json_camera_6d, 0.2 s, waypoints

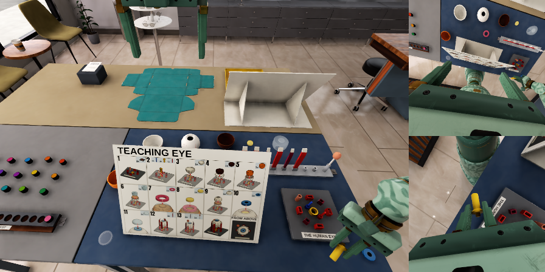R 362 298 508, -33 82 47, -66 -56 50, 24. L -66 -158 352, 0 68 74, 100 2 -2, 110. Base. Camera 659, 0 -67 -74
{"right": {"position": [0.362, 0.298, 0.508], "rotation": [-0.672, 0.150, -0.725, -0.664, -0.557, 0.499], "gripper": 0.024}, "left": {"position": [-0.066, -0.158, 0.352], "rotation": [0.027, -0.735, 0.677, 1.000, 0.021, -0.017], "gripper": 0.110}, "base": [0.000, 0.000, 0.000]}

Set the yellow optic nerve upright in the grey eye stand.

{"right": {"position": [0.366, 0.275, 0.505], "rotation": [-0.540, 0.393, -0.744, -0.826, -0.419, 0.378], "gripper": 0.015}, "left": {"position": [-0.066, -0.158, 0.352], "rotation": [0.027, -0.736, 0.677, 1.000, 0.020, -0.017], "gripper": 0.110}, "base": [0.000, 0.000, 0.000]}
